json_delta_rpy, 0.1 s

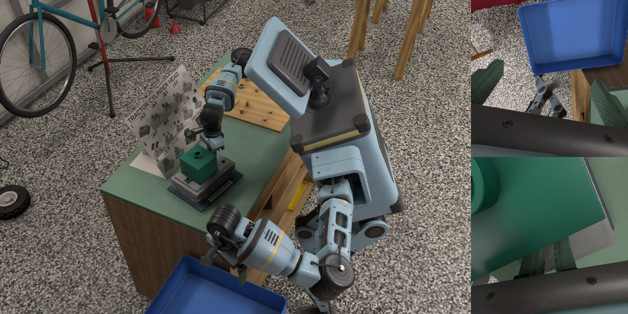R 482 -79 101, 8 9 -99, 58 -81 -3, 13. L 374 511 258, 0 0 -100, 70 -72 0, 110. Base. Camera 277 1221 1399, 6 -71 -70, -100 -5 -4

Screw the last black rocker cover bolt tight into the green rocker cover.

{"right": {"position": {"x": 1.2, "y": -0.1, "z": -0.1}, "rotation": {"roll": -1.0, "pitch": -1.0, "yaw": 11.8}, "grip": 0.21}}
